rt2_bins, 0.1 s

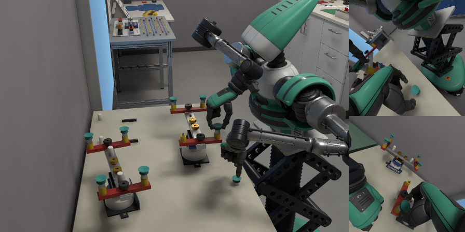R 364 153 197, 4 -1 -100, 98 -17 4, 13, tips 16 26 124, 16 64 126, 6 45 63, -11 43 56, -22 41 51. L 326 247 75, 0 0 -100, 30 95 0, 29, tips 15 -16 124, 15 -77 125, 7 -43 74, -10 -40 66, -21 -39 59. Base. Camera 787 1196 786, -23 -87 -44, -96 27 -3

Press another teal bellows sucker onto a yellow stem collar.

0 128 128 128 128 128 128 208 128 125 128 128 132 128 128 128 129 128 127 130 128 128 129 127 127 126 128 128 126 178 128 128 128 128 128 128 128 128 128 128 128 128 128 128 128 128 128 128
